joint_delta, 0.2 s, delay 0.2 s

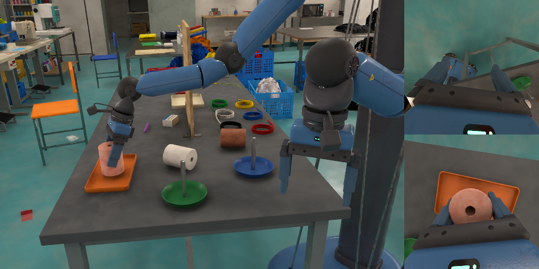R joints 32 38 46 5 -61 167, 638 -549 863, 37 -14 -92, -35 -94 0, 73. L joints -12 34 80 0 -113 -147, 613 104 998, 2 -1 -100, 35 -94 1, 94. Torso joints 739. Base. Camera 1115 325 1323, -66 -65 -38, -69 72 -3

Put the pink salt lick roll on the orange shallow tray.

R500501485501514499490 L500499502500499500500 B500500500
